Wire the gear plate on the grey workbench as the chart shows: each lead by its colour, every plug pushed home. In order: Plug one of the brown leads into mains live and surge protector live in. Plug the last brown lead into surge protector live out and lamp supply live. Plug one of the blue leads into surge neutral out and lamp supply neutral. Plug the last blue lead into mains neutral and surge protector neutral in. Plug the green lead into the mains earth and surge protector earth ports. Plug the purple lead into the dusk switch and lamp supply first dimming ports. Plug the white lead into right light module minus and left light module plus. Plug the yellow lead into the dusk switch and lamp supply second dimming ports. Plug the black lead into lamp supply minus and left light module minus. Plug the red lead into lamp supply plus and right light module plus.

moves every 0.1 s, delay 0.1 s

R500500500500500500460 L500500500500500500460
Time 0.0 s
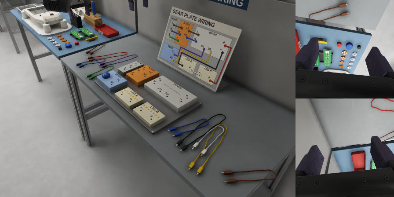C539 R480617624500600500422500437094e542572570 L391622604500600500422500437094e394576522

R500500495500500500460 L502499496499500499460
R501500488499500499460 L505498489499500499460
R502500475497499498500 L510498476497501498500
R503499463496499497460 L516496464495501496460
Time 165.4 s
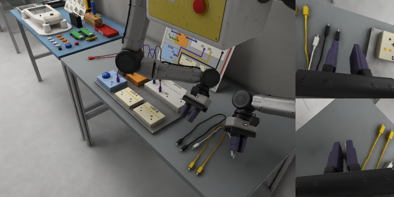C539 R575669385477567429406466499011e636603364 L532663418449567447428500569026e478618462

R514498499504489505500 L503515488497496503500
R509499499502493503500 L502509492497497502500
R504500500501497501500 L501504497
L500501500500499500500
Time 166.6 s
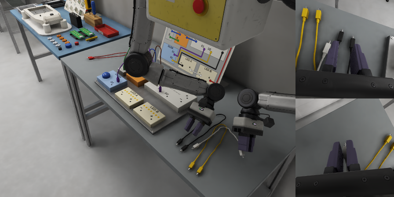C539 R582668385484570430411460480011e640599365 L537671408445556438426500567026e488620458

L511509485495504505500
L504510492497502503500
L500511497
L499509499
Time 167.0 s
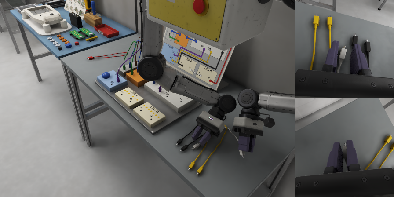C539 R582668385484570430411460480011e640599365 L542675401436546438430500572026e501621454

L500506499
hold
hold
L499500501500500500474
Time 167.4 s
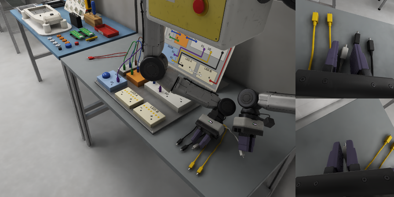C539 R582668385484570430411460480011e640599365 L542677401436546438430500572026e502621453

hold
L500500500
hold
hold
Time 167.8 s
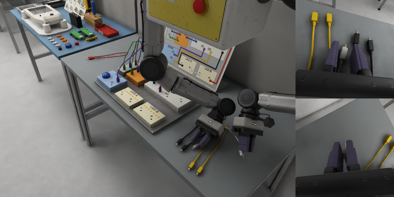C539 R582668385484570430411460480011e640599365 L542677401436546438430500572021e502621453

hold
hold
hold
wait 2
R497497498504501500500 L500494500
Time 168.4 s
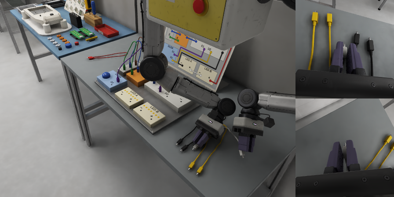C539 R582668385484570430411460480011e640599365 L542677401436546438430500572011e502621453

R493494495509502499500e504493488 L499488499502501498500
R487489489514505496500 L498484496505504494500
R481485486519508494500 L497481493509507490500
R477483483523509493500 L496481489512510486500
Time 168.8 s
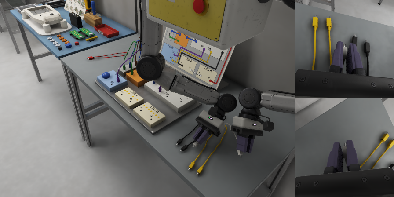C539 R579666383483579441409465479011e641597359 L542673401437551441432500573011e499621453

R476483483524510493500 L494483488514512482500
R474484485524511493500 L491486491514513479500
R470486490524512493500 L488486495513513478500
R465489496524512493500 L483487501513512478500
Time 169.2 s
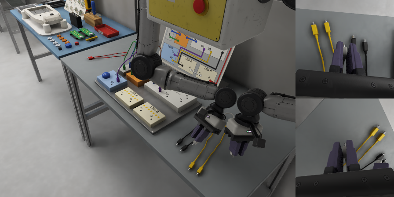C539 R567657375487597479402484486011e637592340 L539664396449580468448501585011e494620454

R462492501524512493500 L478488507512512477500
R458494505524513493500e462514482 L473489512510513477500
R455496508524513493500e457519489 L471490515509513477500
R454497512523513494500e454520493 L470491517508513476500
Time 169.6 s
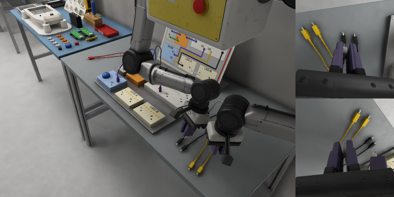C539 R549654376497599517400496502011e623594329 L529659399477597491466500594011e485620462

R456497514521512495500e453519498 L469492518507513475500e479494539
R462498517516509496500e458519504 L469493519505513475500
R469499520511505498500e466517509 L471493518504513475500
R478500521505502499500e474515512 L475494516503512475500
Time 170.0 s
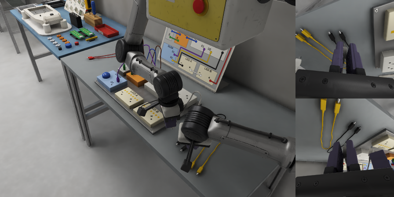C539 R533653381507591541401500516011e603603327 L516656406509600501483500598011e476617478

R484500518e481512512 L478495513502511477500
R489500513500500500500e487508510 L484496510501509483500
R494500509 L489497506500506489500
R498500504
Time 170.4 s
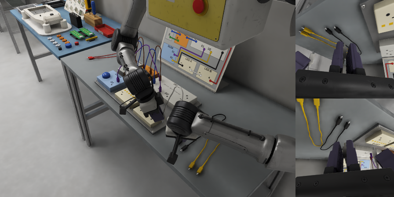C539 R524653389509589545402500518011e594608332 L506653412543590500500500600011e469612491

L499500501500500498500
hold
hold
B500501500
B500509500
